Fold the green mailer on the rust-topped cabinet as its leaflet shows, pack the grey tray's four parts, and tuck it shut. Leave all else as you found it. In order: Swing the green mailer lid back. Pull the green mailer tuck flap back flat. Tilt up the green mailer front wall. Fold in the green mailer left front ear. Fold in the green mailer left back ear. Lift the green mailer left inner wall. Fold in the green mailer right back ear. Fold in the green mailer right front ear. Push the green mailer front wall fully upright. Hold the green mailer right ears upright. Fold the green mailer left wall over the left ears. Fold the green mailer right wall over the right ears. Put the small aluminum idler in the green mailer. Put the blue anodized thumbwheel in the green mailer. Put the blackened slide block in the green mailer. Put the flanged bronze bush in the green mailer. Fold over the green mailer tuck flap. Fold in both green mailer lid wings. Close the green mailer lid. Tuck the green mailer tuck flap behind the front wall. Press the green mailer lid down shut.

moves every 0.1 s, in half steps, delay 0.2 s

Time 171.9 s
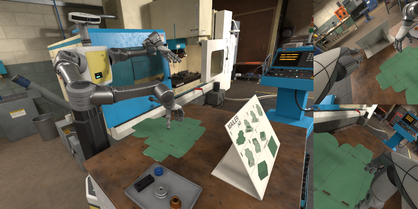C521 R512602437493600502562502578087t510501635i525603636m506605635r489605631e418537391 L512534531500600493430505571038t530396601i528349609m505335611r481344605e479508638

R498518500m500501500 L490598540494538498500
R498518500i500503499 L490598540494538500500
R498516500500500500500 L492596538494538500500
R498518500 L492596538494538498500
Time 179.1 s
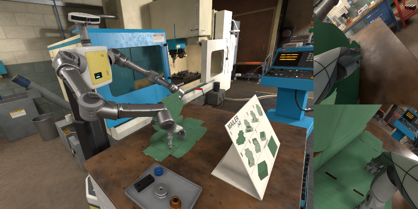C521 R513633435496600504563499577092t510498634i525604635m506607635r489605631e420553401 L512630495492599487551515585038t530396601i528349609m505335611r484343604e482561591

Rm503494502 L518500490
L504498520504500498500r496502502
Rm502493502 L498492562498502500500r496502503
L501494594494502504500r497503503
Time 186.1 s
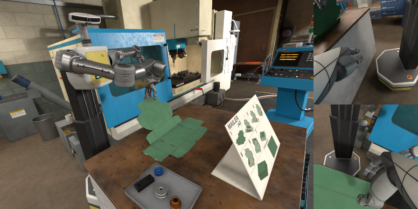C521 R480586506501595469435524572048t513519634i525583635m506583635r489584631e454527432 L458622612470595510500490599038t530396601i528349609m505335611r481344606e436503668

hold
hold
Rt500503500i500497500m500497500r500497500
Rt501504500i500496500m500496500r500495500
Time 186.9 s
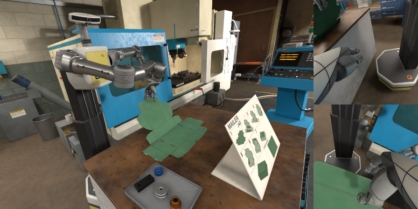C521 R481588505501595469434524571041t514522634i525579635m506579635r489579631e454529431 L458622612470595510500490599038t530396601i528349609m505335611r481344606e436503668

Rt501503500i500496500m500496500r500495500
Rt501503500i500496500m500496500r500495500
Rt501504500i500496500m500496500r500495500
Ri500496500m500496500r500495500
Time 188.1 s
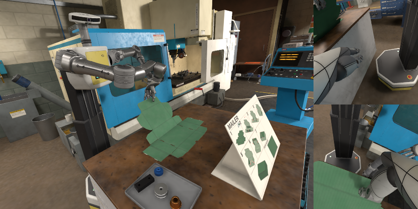C521 R481588505501595469434524571013t516535634i525564635m506564635r489560632e454529431 L458622612470595510500490599038t530396601i528349609m505335611r481344606e436503668

Rt500499500i500495500m500496500r500499499
Ri500495500m500496500
Rt500501500i500499500m500501500r500499499
Rt501515496i499494497m500498499r500498499
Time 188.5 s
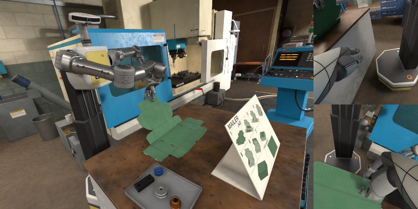C521 R481588505501595469434524571005t516536634i525557636m506558635r489557632e454529432 L458622612470595510500490599038t530396601i528349609m505335611r481344606e436503668

Rt503527490i497488494m500495497r500497499
Rt504533484i496484491m500492495r500495498
Rt503531485r500493497
Rt503530486i494483492m499492496
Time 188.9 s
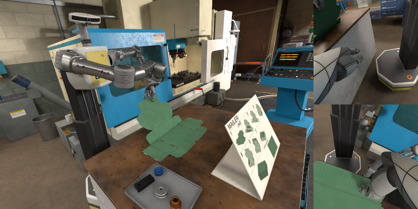C521 R481588505501595469434524571000t517540634i524555635m506556634r489557631e454529432 L458622612470595510500490599038t530396601i528349609m505335611r481344606e436503668

Rt503531486i491485493m499493497
Rt503531486
Rt503531486i492484492r500493497
Rt503531486
Rt503531486
Rt503530485i493483491
Rt503530486r501492496
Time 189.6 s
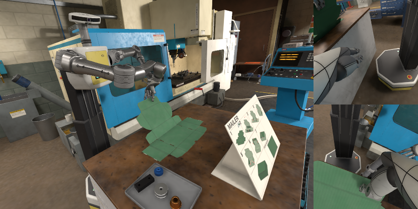C521 R481588505501595469434525571000t517541633i528554635m506556634r488557631e454529432 L458622612470595510500490599038t530396601i528349609m505335611r481344606e436503668

Rt503530486
Rt503530486
Rt503530486
Rt503530486
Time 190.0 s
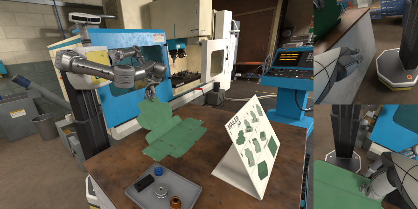C521 R481588505501595468434525571000t517541633i525555635m506556634r489557631e454529432 L458622612470595510500490599038t530396601i528349609m505335611r481344606e436503668

Rt503530486
Rt503530486
R486496510t503530486
R466494528t503530486
R466494554500510500500t503530486
R487496578502524500500t502530486
R511498588502536500500t502530486e518502560
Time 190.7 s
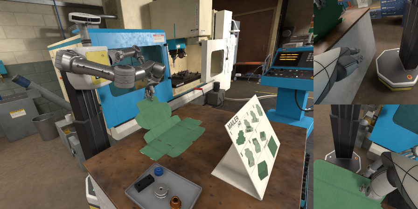C521 R478588508501595468434525571000t517541633i525555635m506556634r489556631e454529432 L458622611470595510500490599038t530396601i528349609m505335611r481344606e436503668

R519498588502540500500t502530486 L498498500500498500500
R521498582502540498500t502530486 L498498498
R524498576502538498500t502530486
R526498570502538498500t502530486
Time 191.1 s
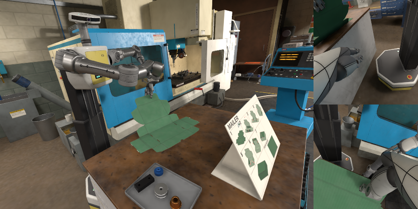C521 R478587525494595468451525584000t517541633i525555635m506556634r489556631e457529444 L458622612470595510499490599038t530396601i528349609m505335611r481344606e436503668

R528498566502540496500t502530486
R540498550502540496500t502530486
R560498524502540498500t502530486
R576498504502540498500t502530486
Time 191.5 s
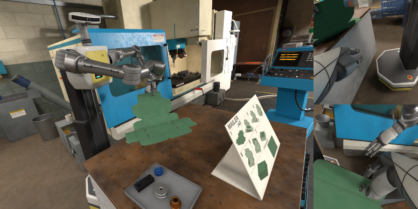C521 R483587541485595471476525594000t517541633i525555635m506556634r489556631e459530455 L458622611470595509499490599038t530396601i528349609m505335611r481344606e436503668

R580498493502540496500t502530486
R580498487502540496500t502530486
R578496481502538496500t501530486
R578496475500538496500t501530486e504486514
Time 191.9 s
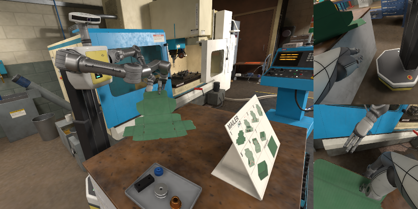C521 R498587545478595476504525597000t517541633i525555635m506556634r489556631e460530460 L458622611470595509499490599038t530396601i528349609m505335611r481344606e436503668

R576498470500540496500t501530486e506486514
R576498464500540496500t501530486e504488512
R572498458500540498500t501530486
R568496452500540498500t501529486
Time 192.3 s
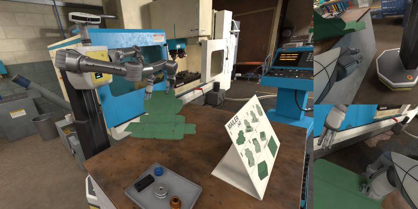C521 R514587541472595483531525592000t517541633i525555635m506556634r489556631e460527463 L458622612470595509499490599038t530396601i528349609m505335611r481344606e436503668

R564496448500540496500t501529486i496483492
R562496444500538496500t501530486
R558498438500538496500t501529486
R552498436500540496500t501529486
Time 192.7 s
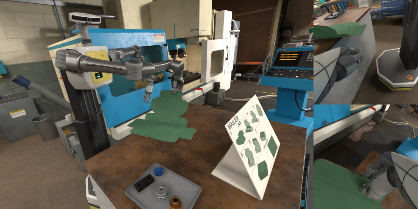C521 R529587533469595492555525579000t517541633i525555635m506556634r489556631e461526464 L458622611470595509499490599038t530396601i528349609m505335611r481344606e436503668

R548498432500540498500t501529486
R544498428500540498500t501529486
R538498426498538498500t501529486e498492480
R530498424498538498500t501529486e498494472
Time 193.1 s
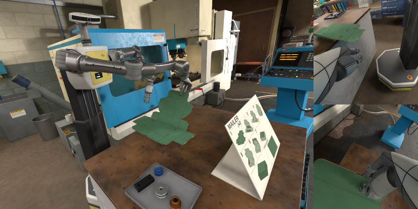C521 R541587520468595501575525561000t517541633i526555635m506556634r489556631e461525462 L458622611470595509499490599038t530396601i528349609m505335611r481344606e436503668

R527496422500538496500t501529486e498498464
R521498420500538498500t500529486
R517498418498540498500t500529486
R511498418498540498500t500529486
